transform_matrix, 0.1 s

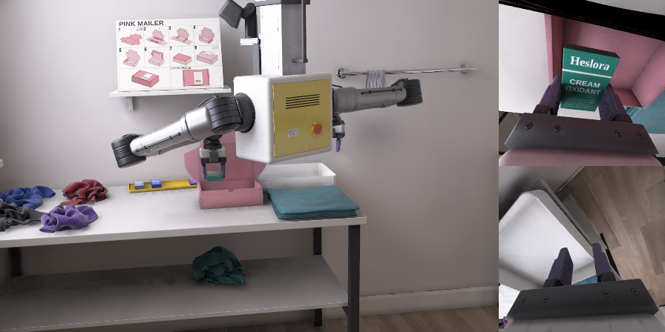R 218 -490 144, -1 0 -100, -86 -51 0, 34. L 296 90 114, 0 0 -100, -53 -84 0, 57. Base. Camera -1405 1328 591, 75 -63 -21, -64 -76 -3
right matrix: 0.512 -0.859 -0.006 0.218 -0.859 -0.512 0.002 -0.490 -0.004 0.004 -1.000 0.144; gripper: 0.034
left matrix: 0.845 -0.535 0.001 0.296 -0.535 -0.845 0.001 0.090 0.000 -0.001 -1.000 0.114; gripper: 0.057
base: 0.000 0.000 0.000

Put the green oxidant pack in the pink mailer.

right matrix: 0.512 -0.859 -0.005 0.219 -0.859 -0.512 0.003 -0.489 -0.005 0.003 -1.000 0.144
left matrix: 0.844 -0.536 -0.002 0.269 -0.536 -0.844 -0.002 0.045 -0.001 0.003 -1.000 0.113; gripper: 0.056
